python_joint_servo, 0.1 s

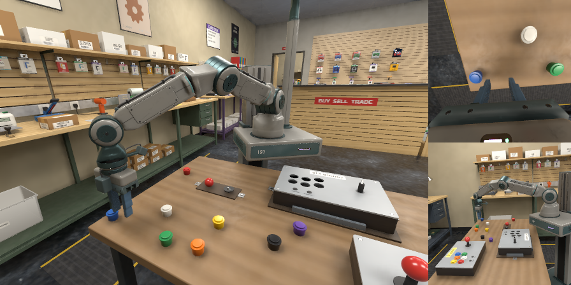R joints 44 68 -27 53 28 64 -33, 459 -563 60, 1 0 -100, 57 82 1, 40. Torso joints 563. Base. Camera 929 -352 391, -95 10 -31, 11 99 -2
arm.servo_j([0.763, 1.190, -0.471, 0.916, 0.496, 1.121, -0.573])
arm.gripper.move(0.040)
torso.move(0.563)
base.move(0.000, 0.000, 0.000)

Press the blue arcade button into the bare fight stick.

arm.servo_j([0.786, 1.200, -0.470, 0.890, 0.494, 1.134, -0.583])
